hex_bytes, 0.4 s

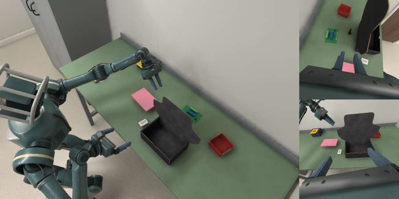R -139 864 453, 65 45 61, 73 -13 -67, 110. L 48 911 806, 42 77 -48, -75 0 -66, 28. Base. Camera 1136, 0 79 61, 100 0 0

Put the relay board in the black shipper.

800800800800800800000800800800800800800BF1BB9555877
